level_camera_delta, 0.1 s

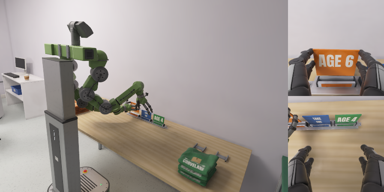R 34 554 1412, 24 93 29, 79 0 -62, 126, tips 19 -72 147, 18 72 146, -18 72 147, -18 -72 147. L -61 615 1687, 62 7 78, 78 1 -62, 114, tips 18 65 148, 18 -65 148, -18 -65 148, -18 65 148. Base. Camera 733, 2 29 96, 100 -6 0

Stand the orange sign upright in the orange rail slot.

R500500500t500500501i500499501m500500500r500501500 L501503499500500499486t500484502i500525503m500524503r500474503 B500500500
